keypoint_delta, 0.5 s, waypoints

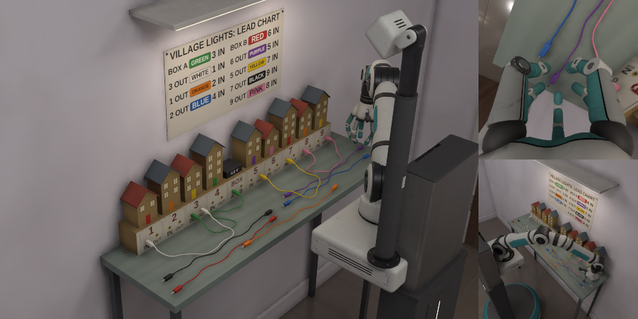R 483 1310 2426, -8 99 -9, -51 4 86, 50, tips 0 -33 146, 32 -10 147, 20 27 146, -20 27 147, -32 -10 147. Base. Camera 2229, 1 50 86, 100 -1 0

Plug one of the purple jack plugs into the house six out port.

R495516498496500508504499492t500504500i495502500m497497500r503496500l504501500
